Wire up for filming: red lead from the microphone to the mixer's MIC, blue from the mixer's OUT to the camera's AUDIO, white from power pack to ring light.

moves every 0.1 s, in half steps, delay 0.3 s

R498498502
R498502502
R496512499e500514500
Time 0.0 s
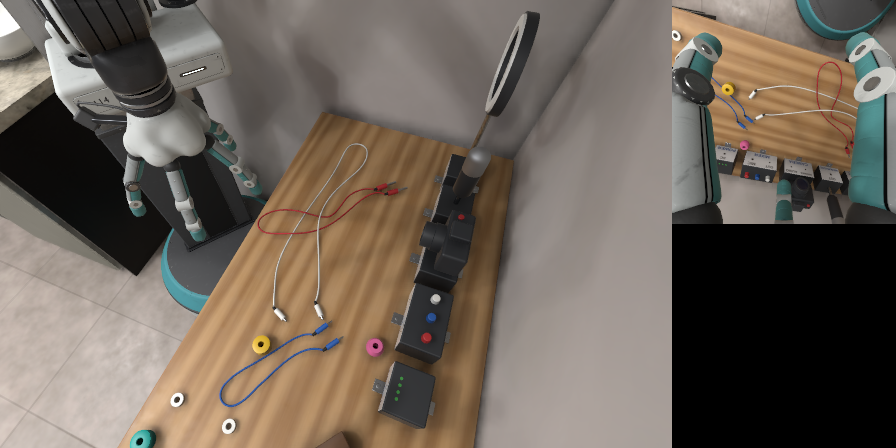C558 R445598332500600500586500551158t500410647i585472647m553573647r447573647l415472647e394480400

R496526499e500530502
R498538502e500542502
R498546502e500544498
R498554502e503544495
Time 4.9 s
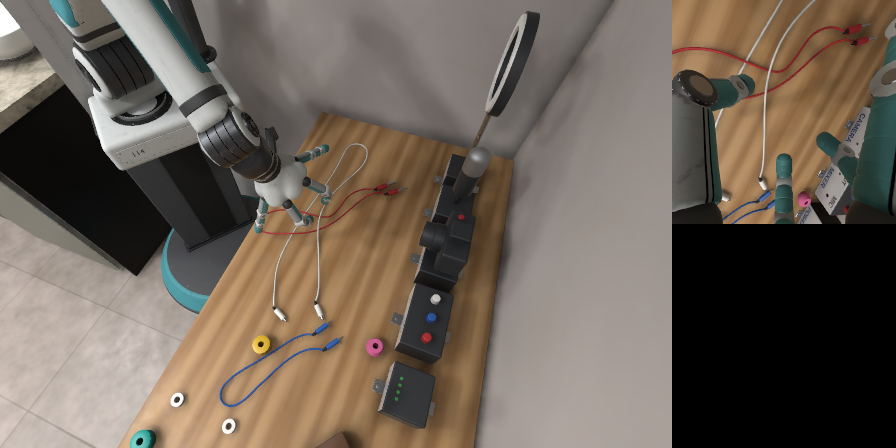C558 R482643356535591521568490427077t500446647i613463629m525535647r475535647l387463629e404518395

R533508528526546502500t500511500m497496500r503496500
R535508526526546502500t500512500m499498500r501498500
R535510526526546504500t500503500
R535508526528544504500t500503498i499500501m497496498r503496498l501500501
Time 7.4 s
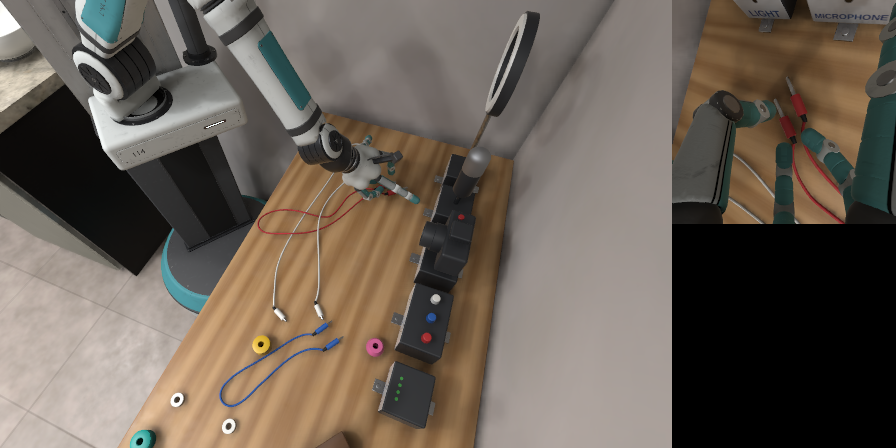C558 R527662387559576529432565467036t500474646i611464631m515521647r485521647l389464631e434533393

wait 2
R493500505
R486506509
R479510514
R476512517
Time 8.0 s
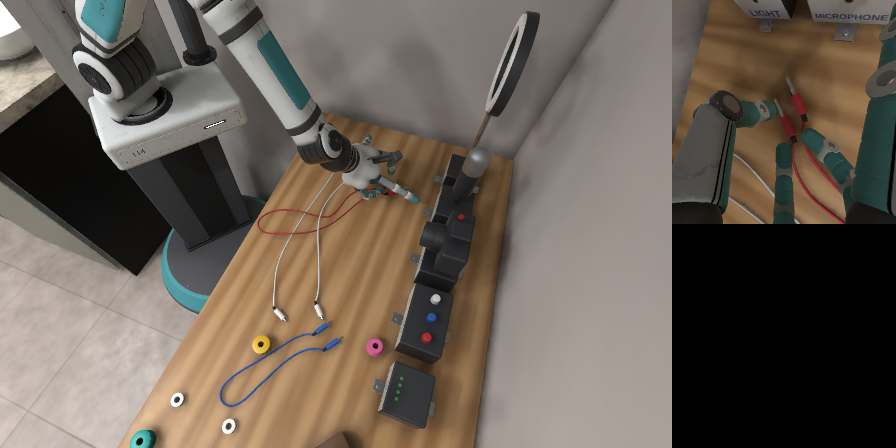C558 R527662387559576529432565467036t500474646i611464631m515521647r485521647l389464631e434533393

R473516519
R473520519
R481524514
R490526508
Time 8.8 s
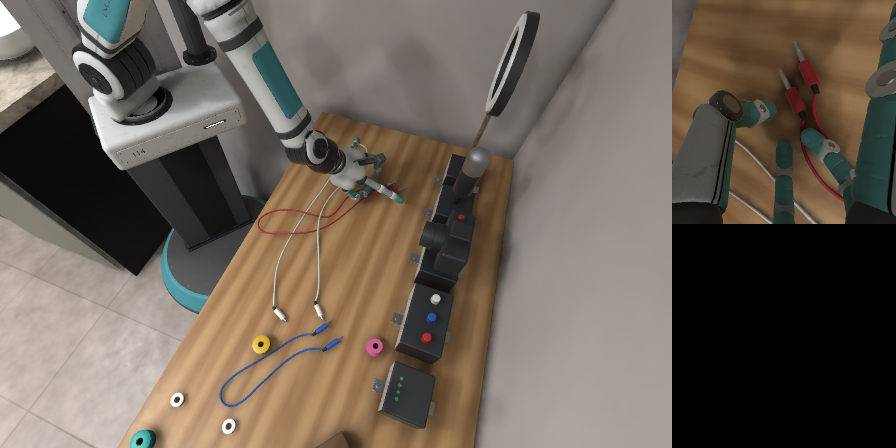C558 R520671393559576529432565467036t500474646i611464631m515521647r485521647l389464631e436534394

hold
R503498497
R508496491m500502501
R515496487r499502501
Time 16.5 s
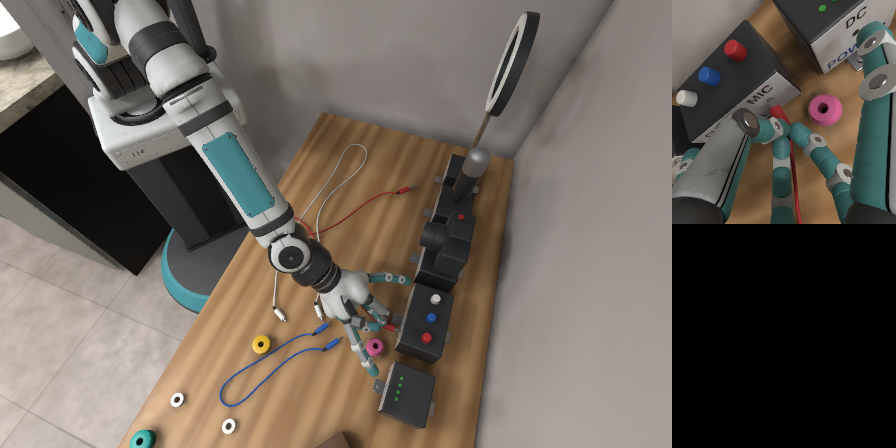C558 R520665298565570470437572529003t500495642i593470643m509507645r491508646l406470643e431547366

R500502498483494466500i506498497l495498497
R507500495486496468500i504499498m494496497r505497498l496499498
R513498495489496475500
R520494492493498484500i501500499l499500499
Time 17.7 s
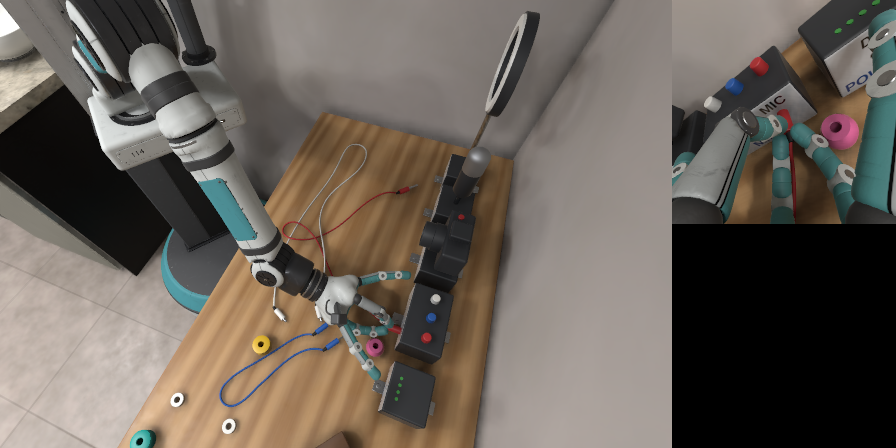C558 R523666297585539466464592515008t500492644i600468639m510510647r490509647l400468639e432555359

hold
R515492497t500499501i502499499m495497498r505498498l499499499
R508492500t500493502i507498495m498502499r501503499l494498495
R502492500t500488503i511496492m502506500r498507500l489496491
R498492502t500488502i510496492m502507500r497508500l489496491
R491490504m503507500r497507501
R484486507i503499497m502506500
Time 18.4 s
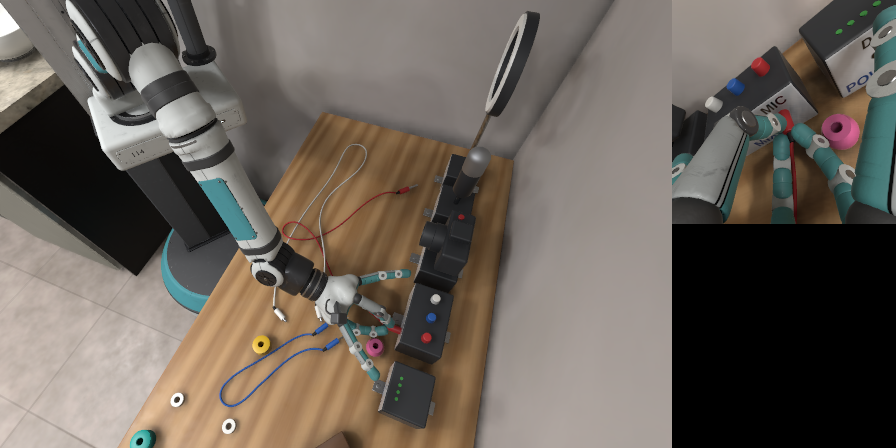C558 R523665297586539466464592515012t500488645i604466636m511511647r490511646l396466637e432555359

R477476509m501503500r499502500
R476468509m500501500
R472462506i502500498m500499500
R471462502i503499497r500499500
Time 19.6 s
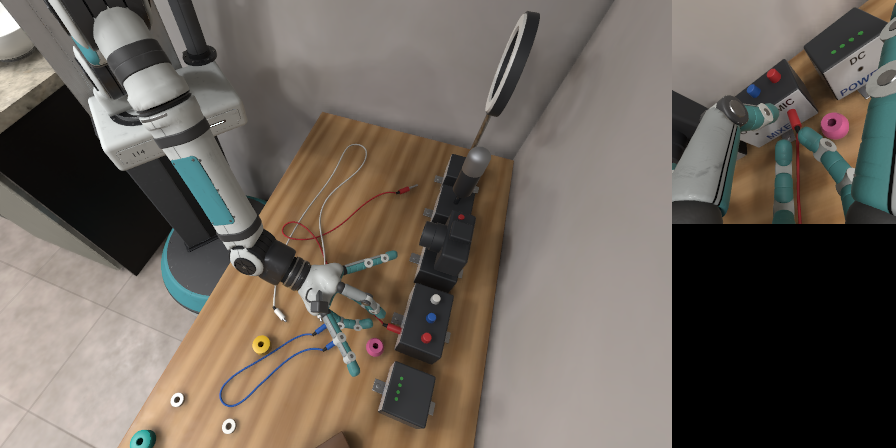C558 R515656298586538466465593514028t500478647i612464630m513518646r487518646l387463629e426546362

R488498594500484510500r499501500
R499498606501480513500
R512500613501476515500
R522500615501474516500
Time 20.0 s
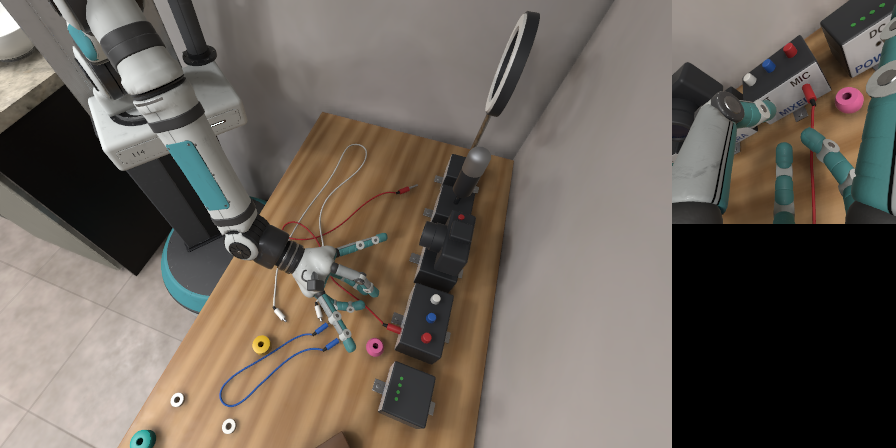C558 R512656308587540470462592512035t500474647i612464630m515521646r485521646l387463629e425542366

R528498615502472517500
R533498612502472517500
R540498609502472517500
R546498608502472517500
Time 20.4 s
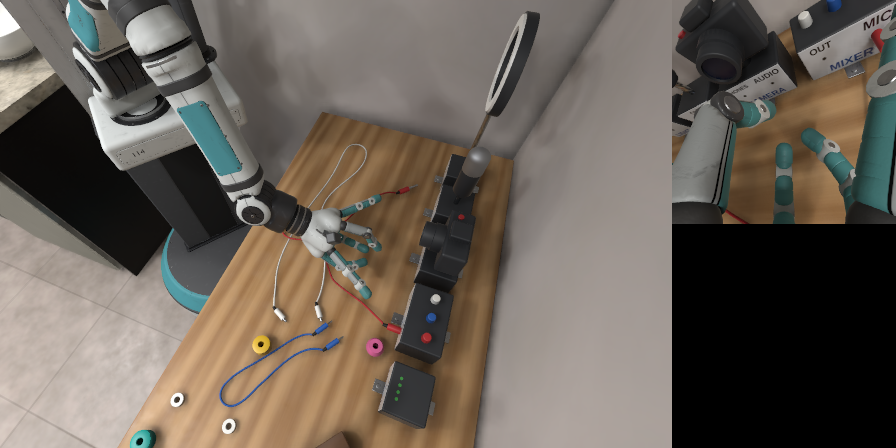C558 R515656332585550484451587505036t500474647i612464630m515521646r485521646l387463629e425536375

R550498607501474516500
R553500606501476515500
R556502602501476513500
R554508590502480511500
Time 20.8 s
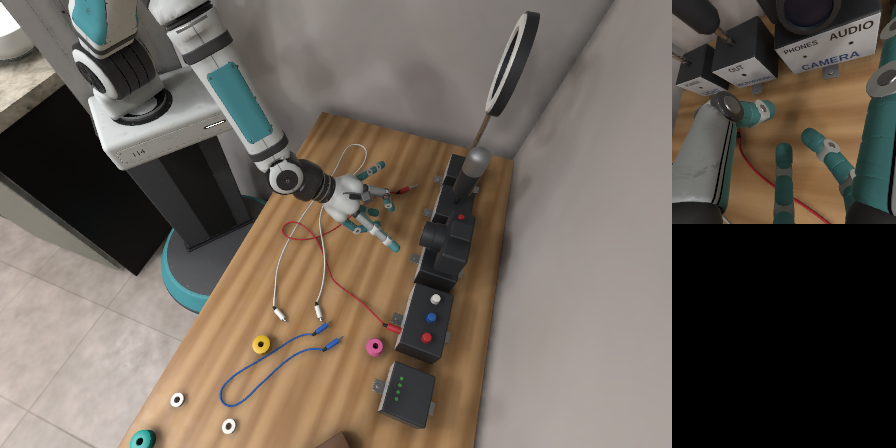C558 R525657359579562504439579494036t500474647i612464630m515521646r485521646l387463629e428532385

R549516574502486509500
R539530545501492504500
R527536518
R512524503
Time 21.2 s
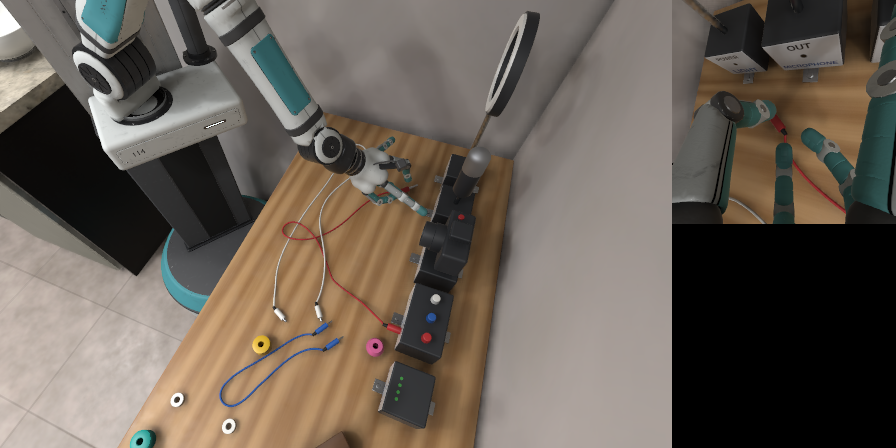C558 R537659380571569516433573484036t500474647i612464630m515521646r485521646l387463629e434534393

R502506500500500500500
hold
hold
R497508503
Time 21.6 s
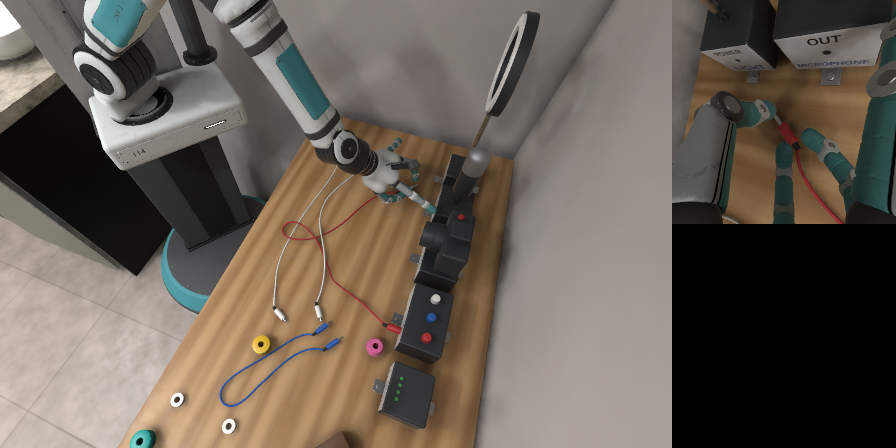C558 R542665384570570518433572483036t500474647i612464630m515521646r485521646l387463629e441539394

R496518507
R496522511500498502500
R496520511
R496516509
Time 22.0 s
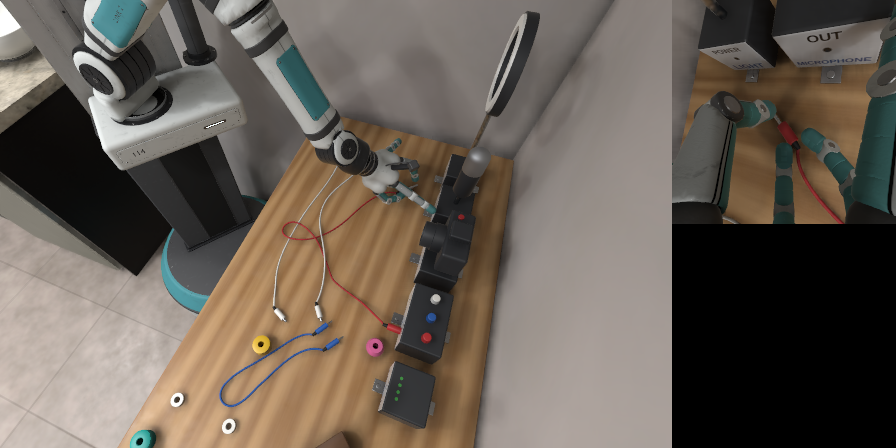C558 R542665385569570518432572483036t500474647i612464630m515521646r485521646l387463629e442540394

R497512505
R495510503
R496508501t500502500i501500499m499499500r501499500
R494504501500500502500t500506500m497496500r503496500
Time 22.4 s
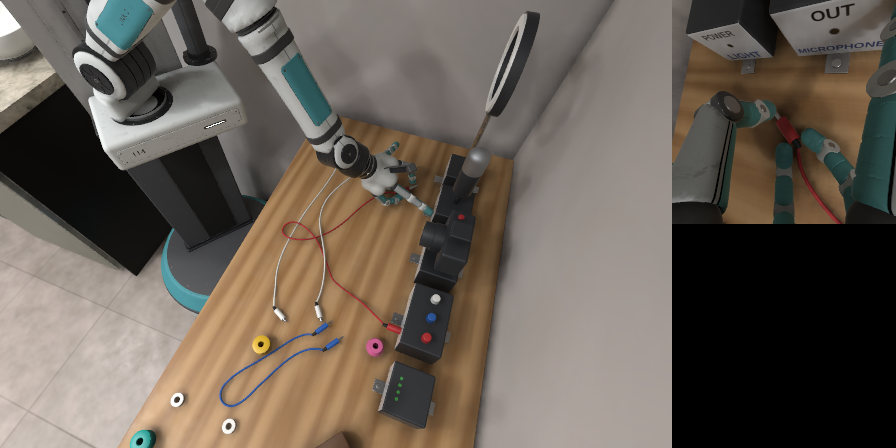C558 R542671387568571518432571482036t500474647i612464630m515521646r485521646l387463629e444542394

R496504501t500509500m495494501r505494501
R496504501t500511500m494493501r506493501
R498504500t500507499m493492500r507492500
R498504500t500506500m496496500r501501500
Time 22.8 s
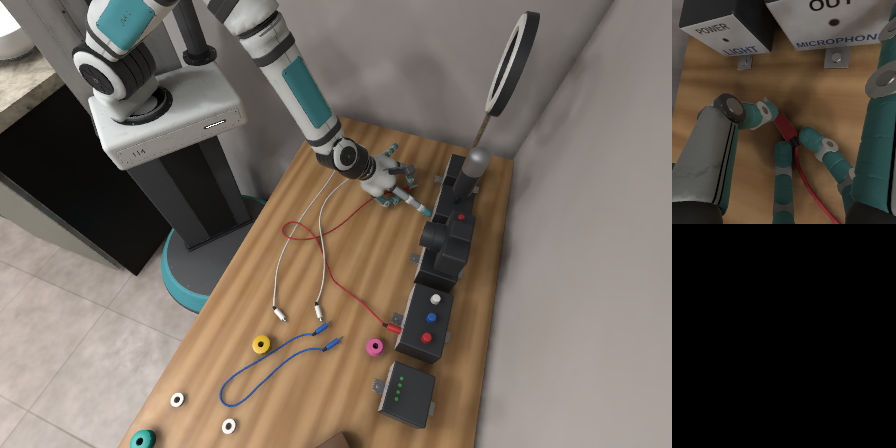C558 R541672387568571518431570482029t500478647i611464631m514518646r486518646l387463629e445543394

Rt500503499m497499499r503499499l501500501
R498492502t500505498i499500500m496498498r504498498l503501503
R498484502i497501502m496498497r505497498l505502505
R498474502t500503498i497501503l506502505
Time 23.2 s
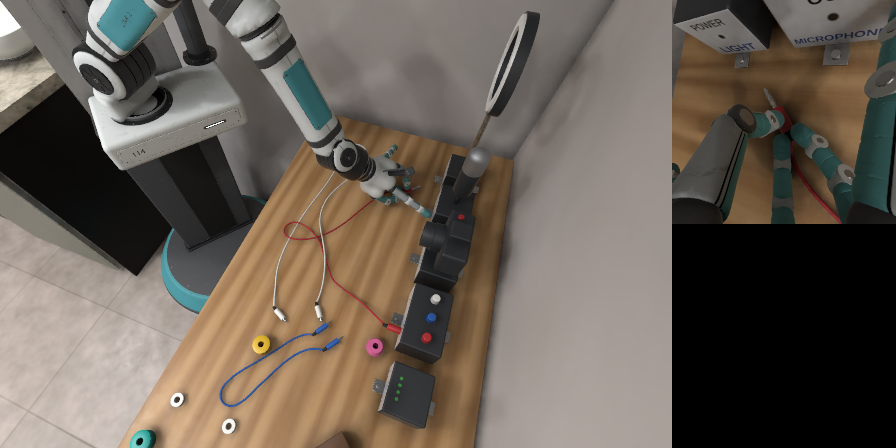C558 R541673387568571518431570482012t500487647i611464631m510510647r490511646l387463629e445544394

R498470502i498501501m496498498l505502505
R498466502l504501503
R498470502i500500499l505502503
R498476500i502499499l504501503
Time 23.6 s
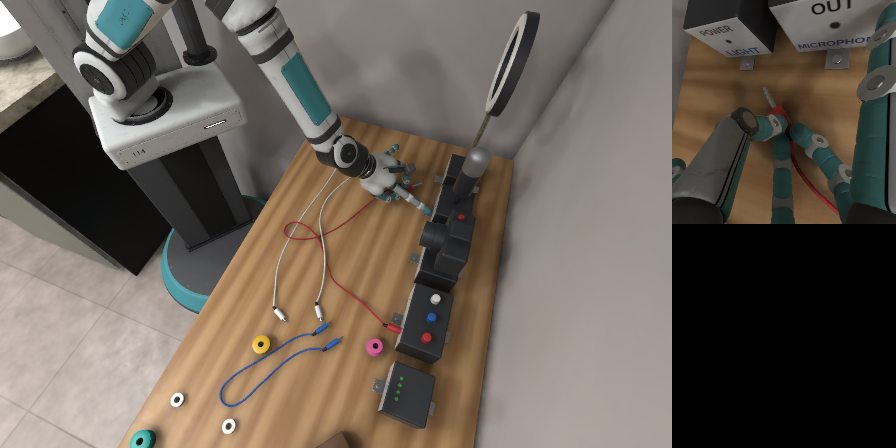C558 R541670387568571518431570482008t500491644i605466636m510509646r490510646l392465634e444542395

R498484500l505502503
Rl505502503
hold
Ri499500500
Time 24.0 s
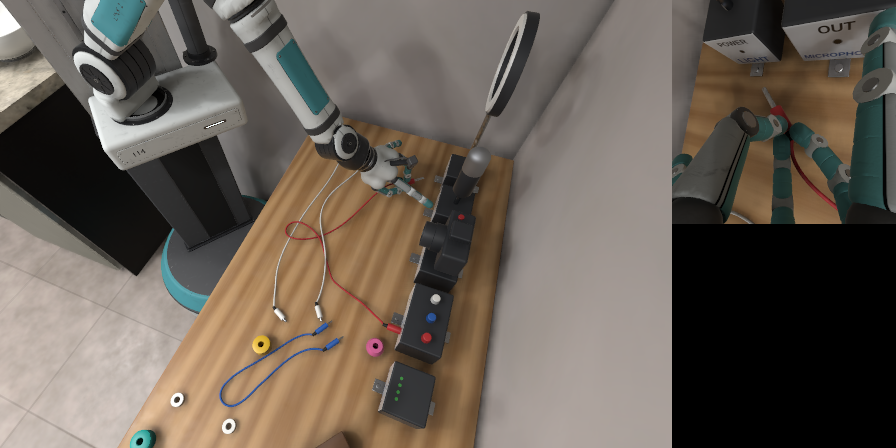C558 R541665387568571518431570482007t500492644i602467638m510509646r490509646l397467637e441538396

Ri498501501l501500501
Ri497501502
Ri496502503
Ri496501503
R498496502502502500500i497501502
R496494499503506505500
R497494495506510510500
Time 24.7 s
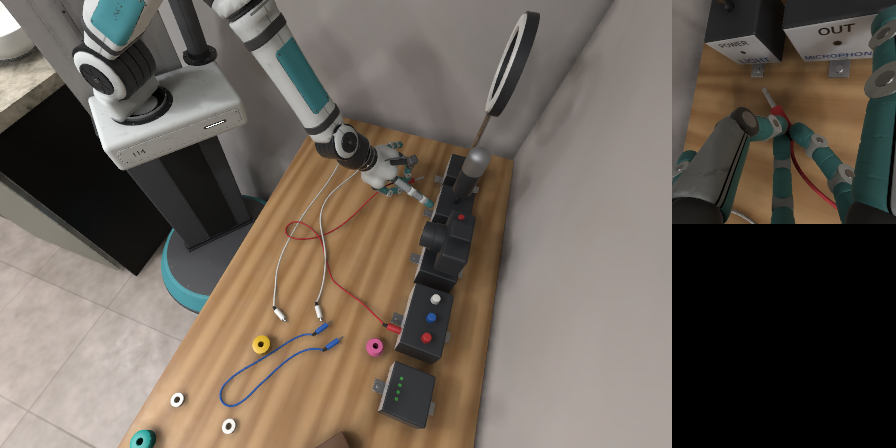C558 R541665387568571518431570482007t500492644i602467638m510509646r490509646l402468641e441538396

R497494495507514514500
R495496495507518516500i499500500
R495496495507520516500
R495496495505522515500
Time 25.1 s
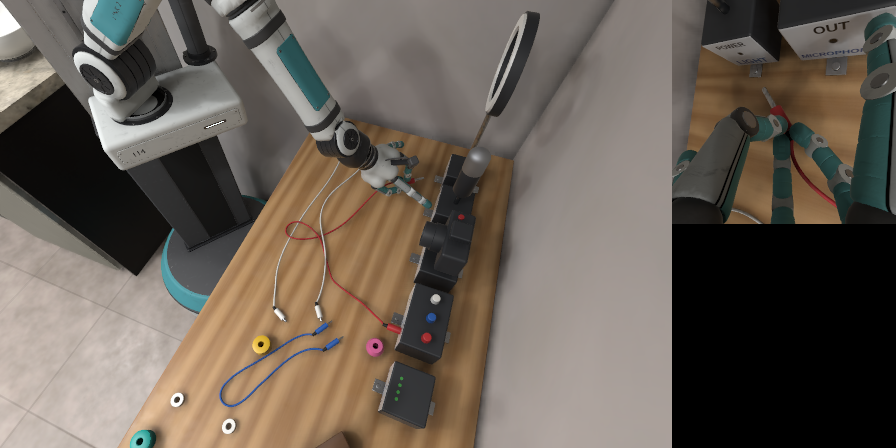C558 R541664387566573517428568487007t500492644i598468641m510509646r490509646l402468641e440538396

R495496495501526515500
R493496492498526510500
R493496492493522505500
R491498492487520503500
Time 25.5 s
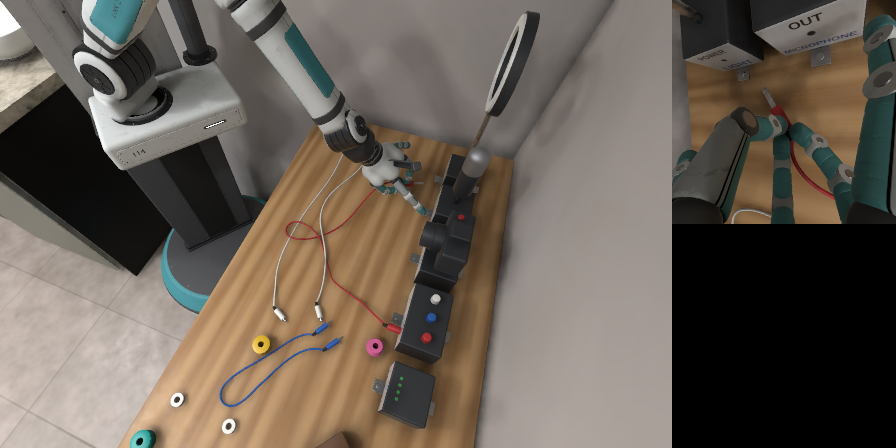C558 R540664385559580512420559501007t500492644i597468641m510509646r490509646l402468641e440537398

R491500492483518502500
R492500488476518497500
R489502483471520494500
R487502485480522489500
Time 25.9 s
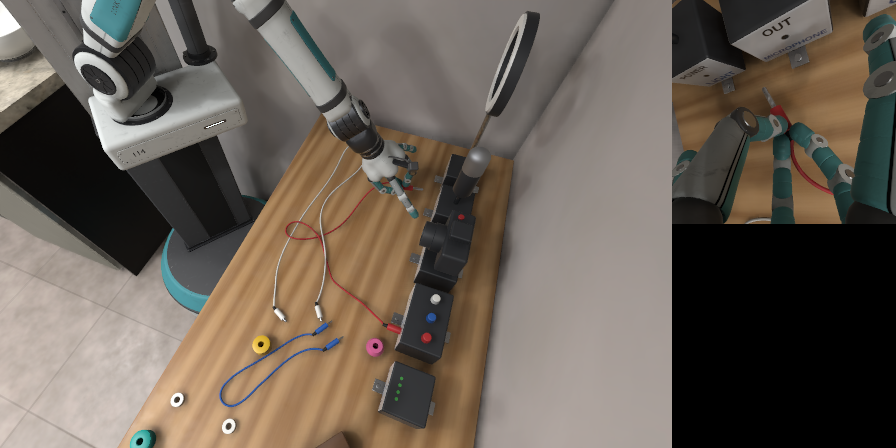C558 R540664383556583498418556512007t500492644i597468641m510509646r490509646l403468641e439535401

R492502488495520487500
R498504491505516487500
R501504494509514488500
R503504497509510488500
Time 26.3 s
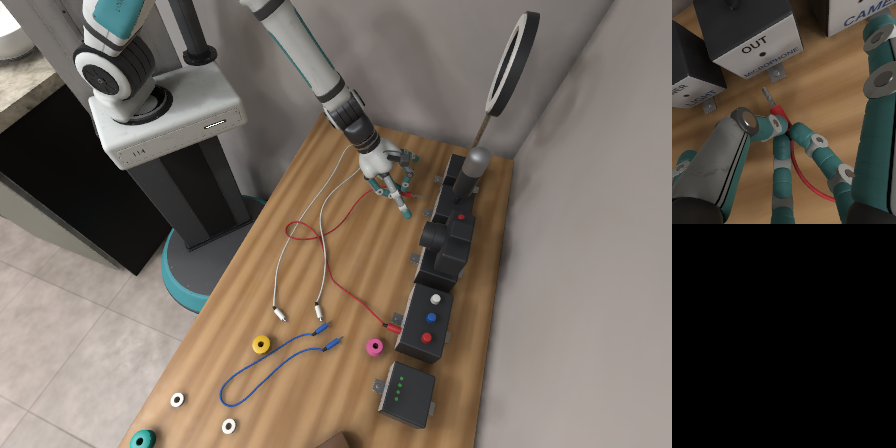C558 R538664379557578476422561514007t500492644i597468641m510509646r490509646l403468641e440535405

R503502497508506490500
R500500498505504495500
hold
hold
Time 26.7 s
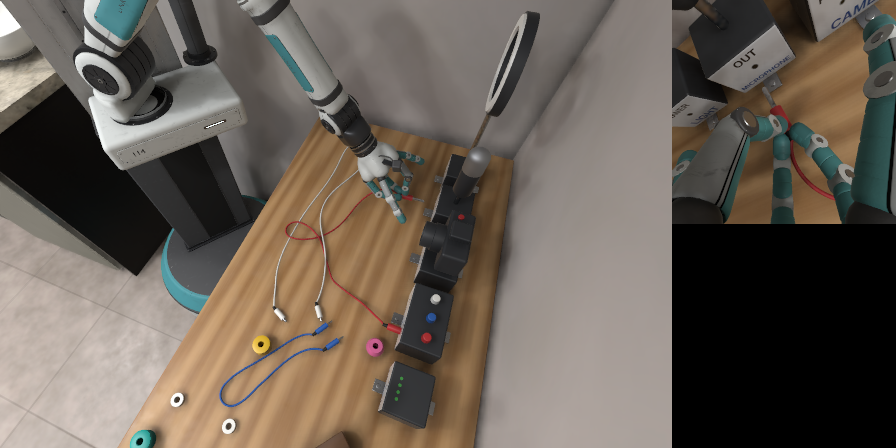C558 R539665378562574474430567524007t500492644i597468641m510509646r490509646l403468641e441536405

hold
R507498497
R516498493498502498500
R520498492
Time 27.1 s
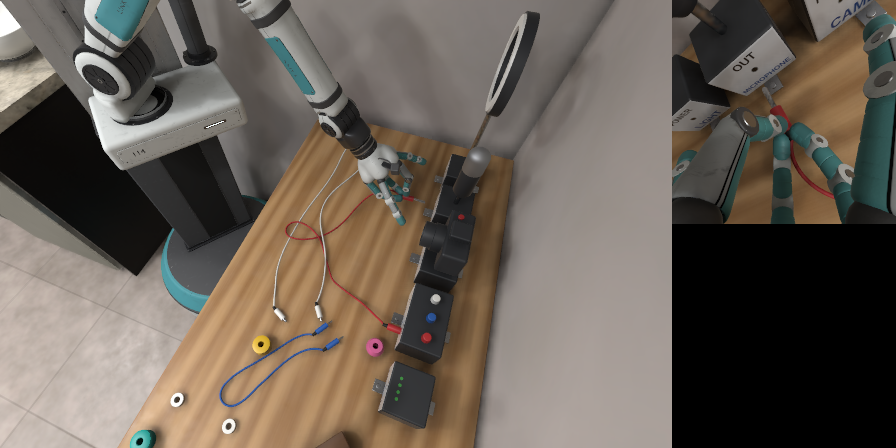C558 R540665378563573475432568527007t500492644i597468641m510509646r490509646l403468641e441536405

R518498494
R514496493500500498500
R509498496
R507498497
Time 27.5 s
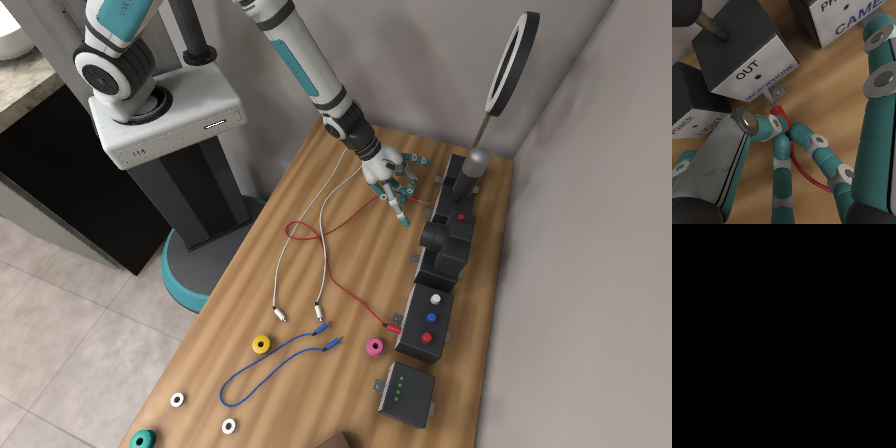C558 R542665377563573474433569527007t500492644i597468641m510509646r490509646l403468641e443538404

R504498499498498498500
R504498499497498495500
R504498501497498493500
R503496503499498494500
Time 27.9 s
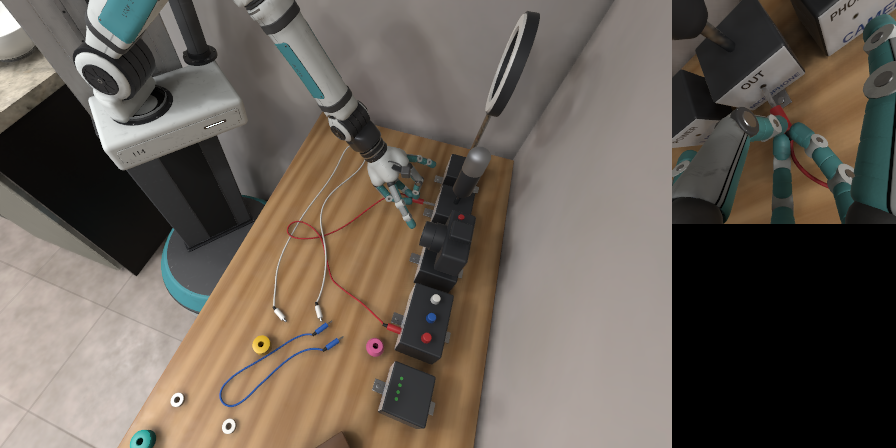C558 R546665375564572474433569528007t500492644i597468641m510509646r490509646l403468641e444539404

hold
hold
hold
R505498497
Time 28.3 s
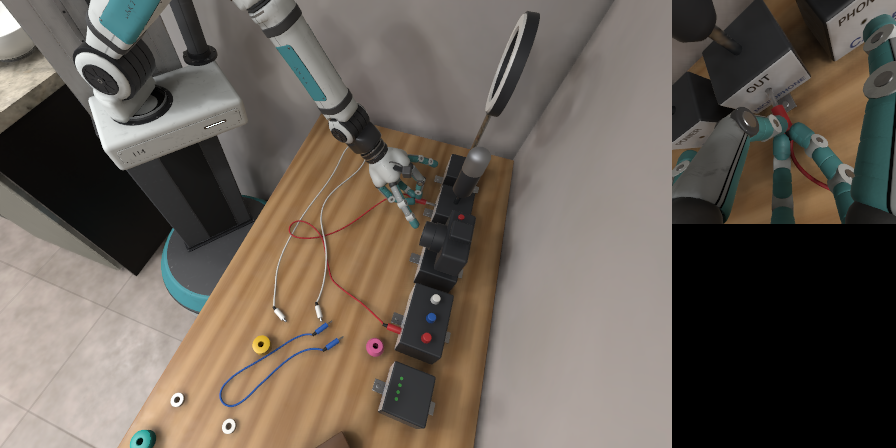C558 R547665375567570474435572526007t500492644i597468641m510509646r490509646l403468641e445540404

R511496494t500501500i501500500m495498498r504498498
R516496493i502500499l499500499
R516494493498500498500l498499499
R509494496492498490500i502499499l498499498
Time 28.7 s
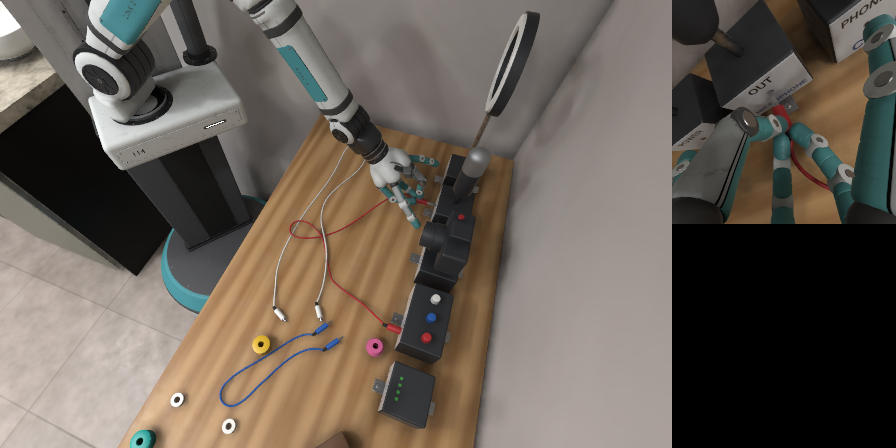C558 R548665375567569474435572525007t500492644i597468641m510509646r490509646l403468641e445540403

R502496500486498481500l498499499
R500498502483498476500l499500499
R502498502483498476500
R508500500486500479500i500500499
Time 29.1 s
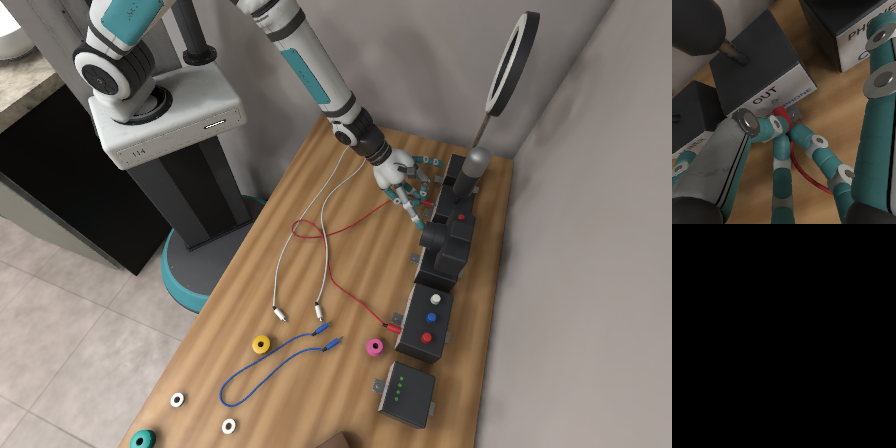C558 R550665374570566472438575523007t500493644i600468640m510510647r490510646l401468640e446542403

R513498495490500481500i501500499
R518496494i500500499
R520494492497500493500
R524492491r505497498
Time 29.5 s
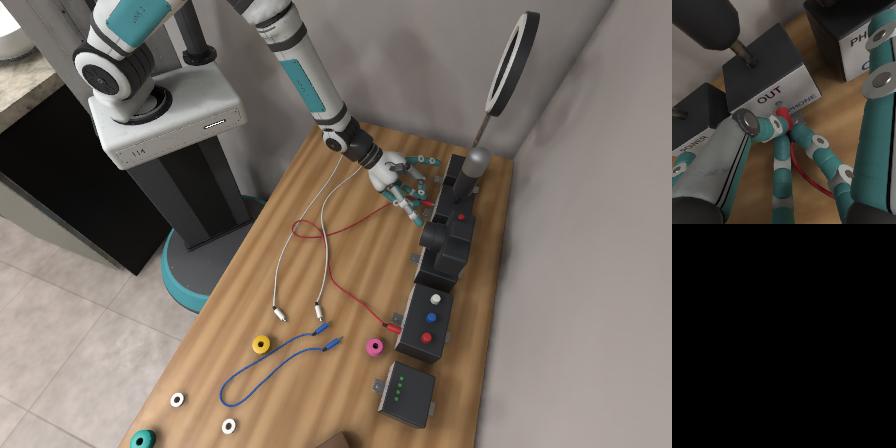C558 R551665374579552466450585514008t500493644i600467639m510511647r490510646l400468639e449545404

R524490491
R522490493i501500500
R520490494
R520492492
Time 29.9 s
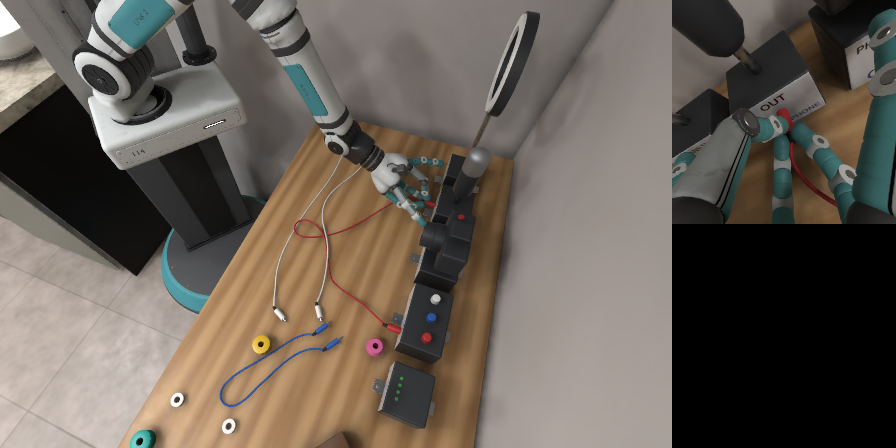C558 R553665374580549465452587513008t500493644i600467639m510511647r490510646l400468639e451547404

R518492492497498495500
Rm494495497
hold
hold
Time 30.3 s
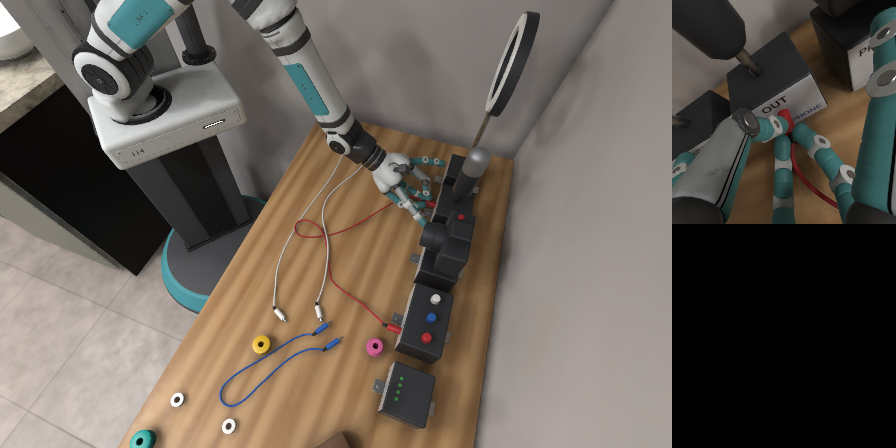C558 R553665374580550466452587513009t500493644i601467638m511512647r491511646l400468639e451547404

R513494495t500499500i501500500m495496498r504496498l498500499
R507496497t500494502i505498497m497500499r501500499l494498496
R500496498t500488503i509497493m501504500r498505500l489496492
R496494499t500487502i509497493m502506500r496506500l490496492
R489490502i505499496m502506500r496507501l493498494
R483486504500500498500i504499496m502505500l497499497
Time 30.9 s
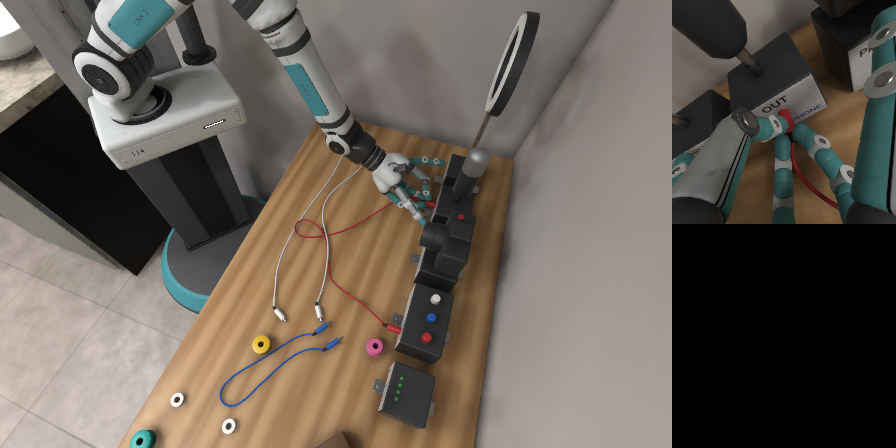C558 R553665374580549465452587512010t500491644i603467638m511512647r491511646l398467638e451547404

R478476507i503499497m501502500r499502500
R476468509l497499497
R474462509i504499496m500499500
R474460507
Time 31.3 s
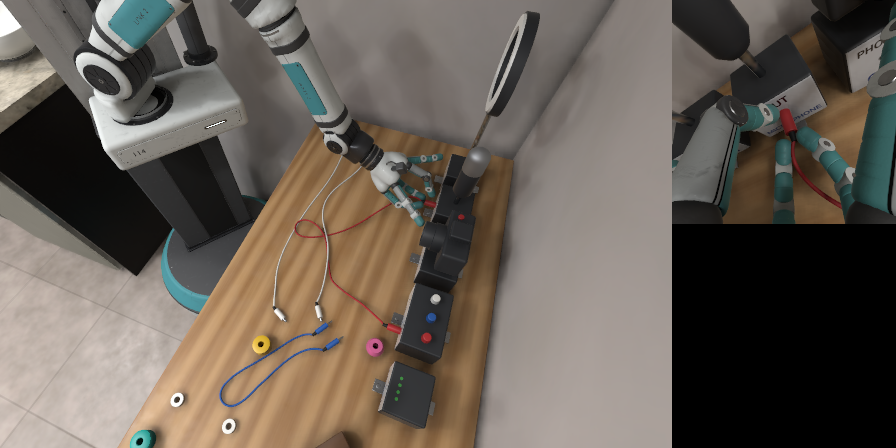C558 R552664374581548466453588512028t500479646i611464631m513518646r487518647l389464631e450545404

R481474504i503499497
R491490502
hold
hold
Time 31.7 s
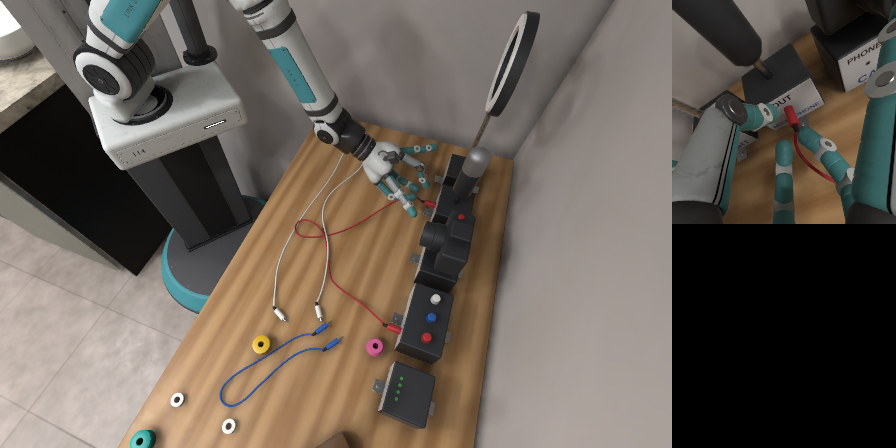C558 R547657375581548466454588512028t500478646i611464631m513518646r487518646l389464631e444539406

R484496478496500509500t500497500m501502500r499501500
R467496454491498521500t500496500m502503500r498503500
R453496435487494532500m502503500
R447498425487490540500
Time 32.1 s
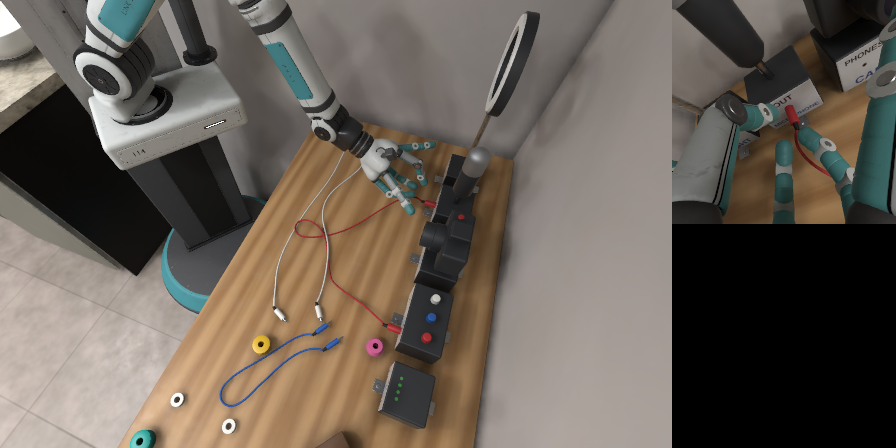C558 R546655376581548466453588512028t500478646i611464631m513518646r487518646l389464631e443538406

R444496418493488541500
R444496416497488540500
R441498414510492537500
R436498406528500531500
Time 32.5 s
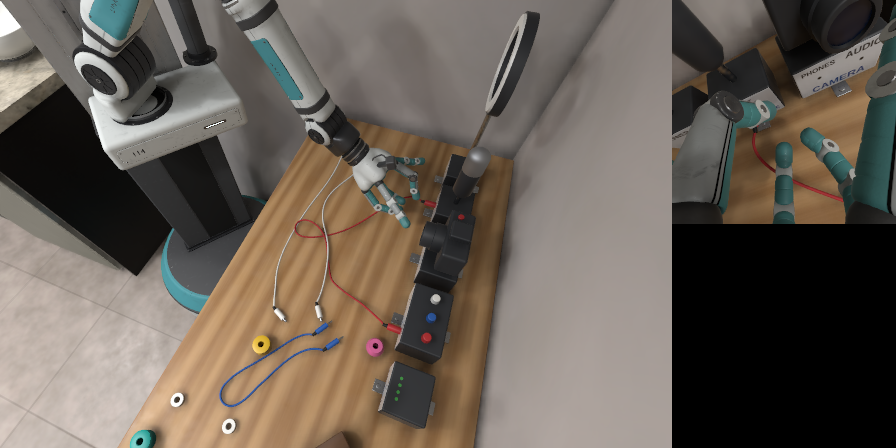C558 R537656363570561464435576503035t500475646i611464631m515520646r485521646l389464631e437533401

R435498404533496528500
R437500411526482524500
R442502420520468521500
R443500422517458514500
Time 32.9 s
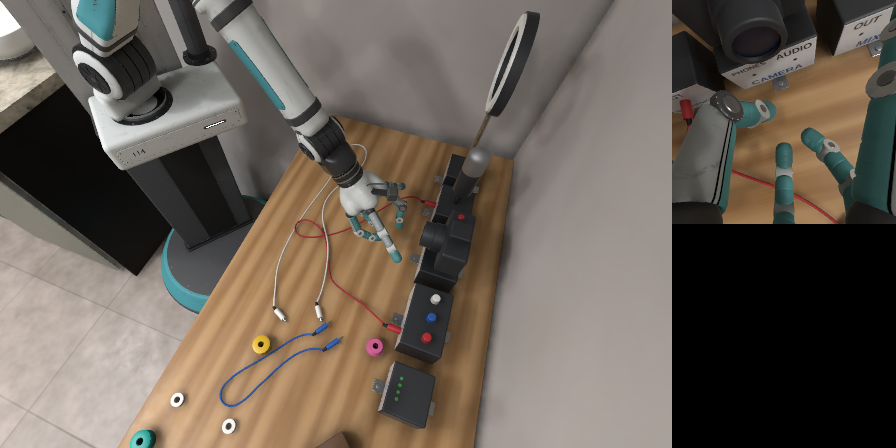C558 R525656344553581474417556504035t500474646i611464631m515521646r485521646l389464630e429531392

R442500418517452506500
R441500416517450496500
R439502413517448485500
R437504413515450477500
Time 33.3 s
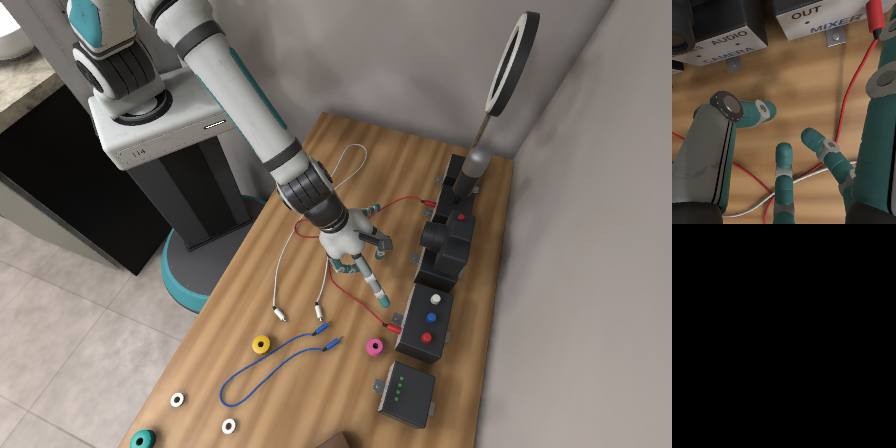C558 R512657326543590498410543494035t500474646i611464631m515521646r485521646l389464630e426534378

R437508413512454472500
R440512417509462469500
R449522432506472473500
R468534458504484482500
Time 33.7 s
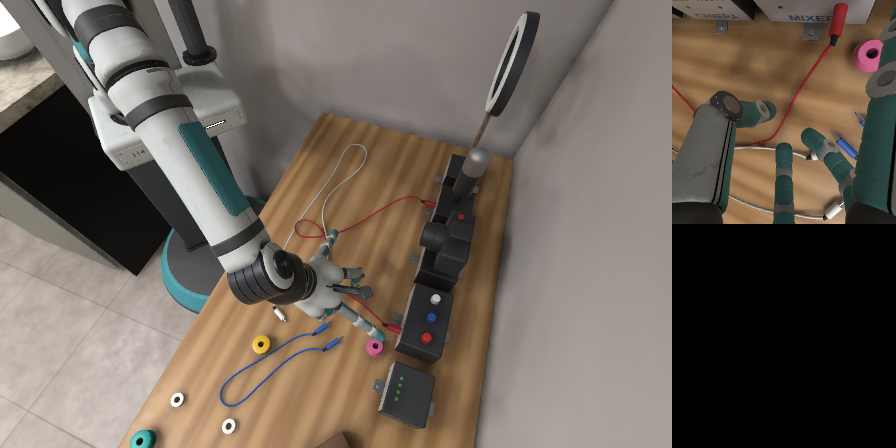C558 R500657308546585526422553467035t500474646i611464631m515521646r485521646l388464630e422545360

R485536483502492492500
R495520495
hold
R498498502
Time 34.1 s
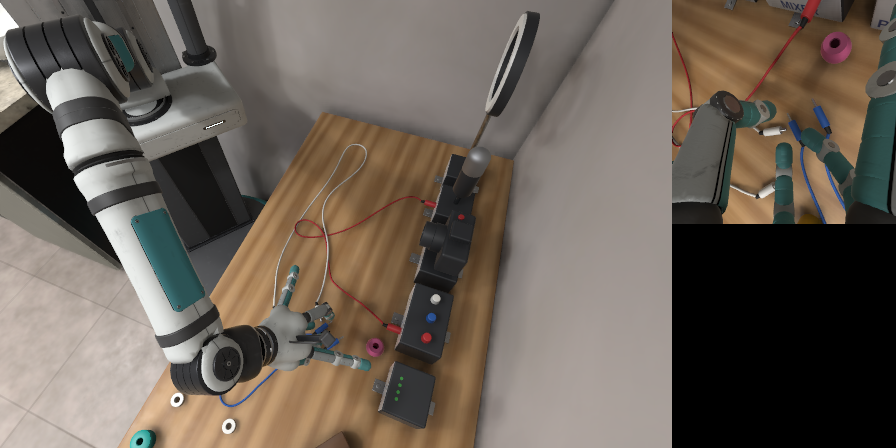C558 R490661295553574540440567456035t500474646i611464631m515521646r485521646l388464630e417561346

hold
R499502504
R498512508
R497520512500498500500
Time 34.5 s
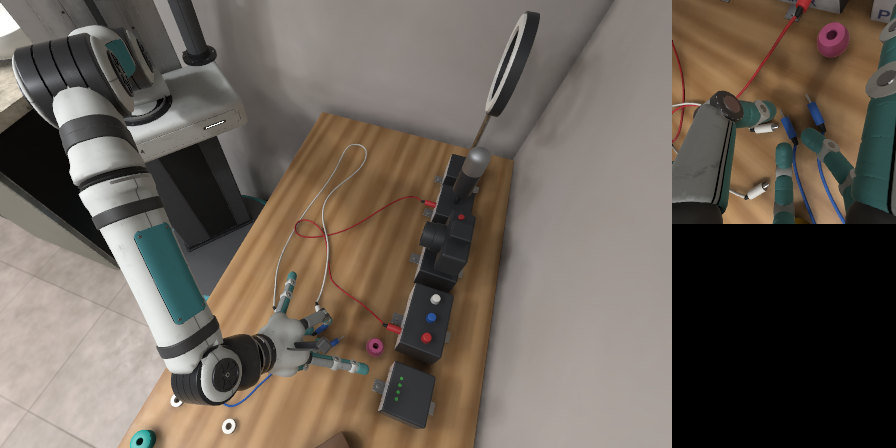C558 R489665293554573542442568455035t500474646i611464631m515521646r485521646l388464630e417563344

R496524511
R496522511500498500500
R496518509500498500500
R495512505500498500500
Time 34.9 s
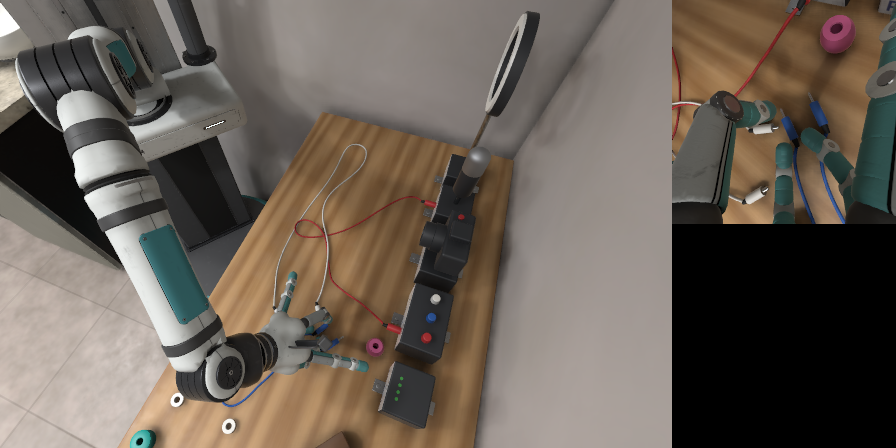C558 R489668295553573542443568454035t500474646i611464631m515521646r485521646l388464630e418564344

R496508501
R496506501t500502500i501499498m498499500r501498500l499500499
R496506501t500506500m496497500r503496500
R496508501t500509501m495495501r505494501
